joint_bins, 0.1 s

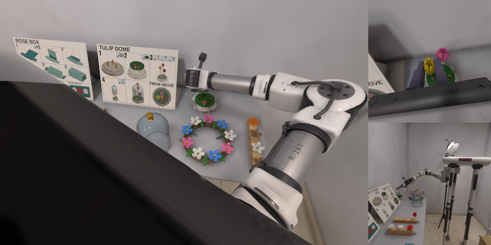R joints 18 103 -104 109 -140 63 83, 801 334 175, 76 28 -58, 42 -90 12, 21. Torso joints 652. Base. Head 34 52. Camera 233 43 636, 51 35 -78, 56 -83 0

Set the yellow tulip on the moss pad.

127 126 127 127 126 128 129 45 128 128 128 128 128 128
